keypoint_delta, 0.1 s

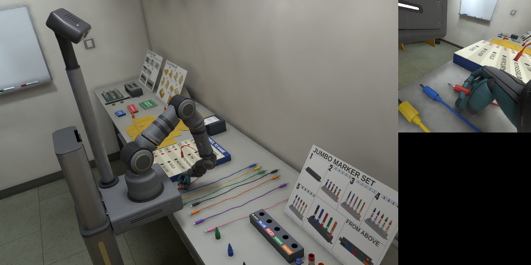R -226 978 1373, -45 84 -31, -56 0 83, 2, tips 15 28 90, 16 47 91, 5 37 54. Base. Camera 981, -6 45 89, 99 14 0

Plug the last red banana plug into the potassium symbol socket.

R494468510502502502506502494t502514493i502486492m500500499
